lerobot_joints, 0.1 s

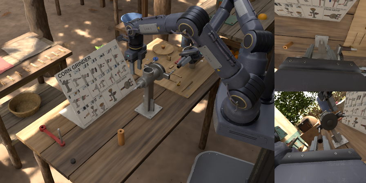R joints 52 55 34 124 63 44 42, 391 -63 1015, 25 97 -6, 84 -24 -48, 16. L joints -18 47 -6 72 -16 67 6, 568 106 1042, 0 0 -100, -25 -97 0, 43. Torso joints 593. Base. Camera 93 1148 1856, 32 -70 -64, -91 -41 -1
{"right_j1.pos": 51.6, "right_j2.pos": 55.2, "right_j3.pos": 34.1, "right_j4.pos": 123.9, "right_j5.pos": 62.7, "right_j6.pos": 43.6, "right_j7.pos": 42.3, "right_grip.pos": 15, "left_j1.pos": -17.7, "left_j2.pos": 46.9, "left_j3.pos": -5.9, "left_j4.pos": 71.7, "left_j5.pos": -16.5, "left_j6.pos": 67.0, "left_j7.pos": 6.5, "left_grip.pos": 39, "t1.pos": 593.5, "forward.pos": 0.0, "left.pos": 0.0, "turn_left.pos": 0.0}

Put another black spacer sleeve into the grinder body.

{"right_j1.pos": 50.7, "right_j2.pos": 59.4, "right_j3.pos": 35.2, "right_j4.pos": 123.2, "right_j5.pos": 64.8, "right_j6.pos": 43.2, "right_j7.pos": 40.2, "right_grip.pos": 0, "left_j1.pos": -17.8, "left_j2.pos": 46.9, "left_j3.pos": -5.9, "left_j4.pos": 71.7, "left_j5.pos": -16.5, "left_j6.pos": 67.0, "left_j7.pos": 6.5, "left_grip.pos": 40, "t1.pos": 593.6, "forward.pos": 0.0, "left.pos": 0.0, "turn_left.pos": 0.0}
